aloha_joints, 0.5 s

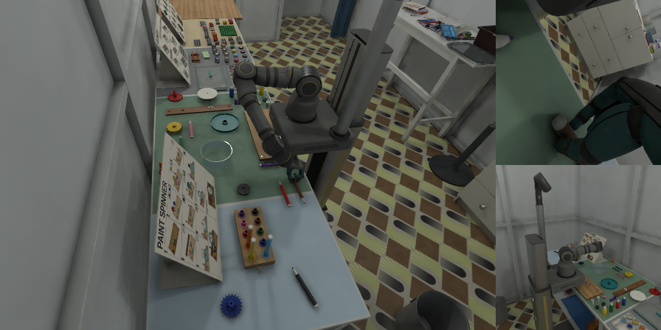R joints 15 82 68 123 -53 50 -103, 157 283 14, -1 28 -96, -100 -4 0, 5, tips 13 27 105, 13 53 105, 5 36 62. Torso joints 574. Base. Camera 524 905 858, -17 -65 -74, -98 20 5
[0.265, 1.432, 1.195, 2.154, -0.919, 0.877, -1.794, 0.06, 0.013, 0.027, 0.105, 0.013, 0.053, 0.105, 0.005, 0.036, 0.062, 0.574, 0.000, 0.000, 0.000]

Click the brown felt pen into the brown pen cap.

[0.264, 1.433, 1.189, 2.153, -0.923, 0.873, -1.795, 0.00, 0.014, 0.042, 0.100, 0.015, 0.040, 0.101, 0.005, 0.036, 0.059, 0.574, 0.000, 0.000, 0.000]
